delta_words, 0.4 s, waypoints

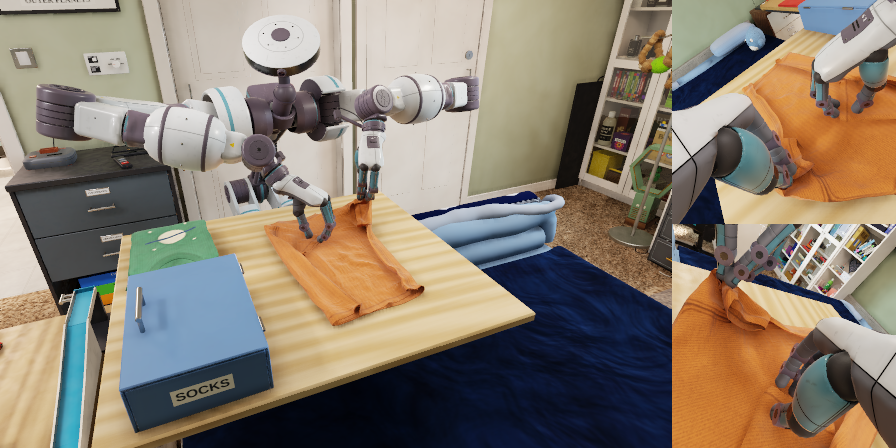R -66 521 955, 9 100 -4, 93 -10 -37, 20, tips 21 38 153, 30 79 154, 6 77 154. L 64 458 1063, -12 99 4, -11 -5 99, 0, tips 19 -52 154, 29 -61 154, 6 -64 155. Base. Camera 1407, -1 46 89, 100 2 0

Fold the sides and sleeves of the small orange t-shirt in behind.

R left 5 down 2 away 2 tipaway 0 close 12t500506500i500494500m500492500 L right 0 ccw 1 open 1t506469487i499519492m501510494 B500500500
